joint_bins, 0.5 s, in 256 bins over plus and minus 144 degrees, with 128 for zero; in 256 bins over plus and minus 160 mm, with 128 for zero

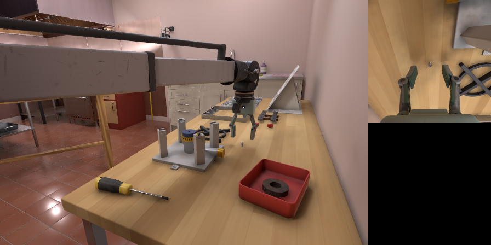R joints 23 87 263 262 0 -87 -22, 957 -382 48, 0 0 -100, 2 100 0, 58. Torso joints 638. Base. Camera 239 -508 311, 85 44 -28, 44 -90 -4

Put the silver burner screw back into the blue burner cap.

128 127 128 128 128 129 128 81 128 128 128 128
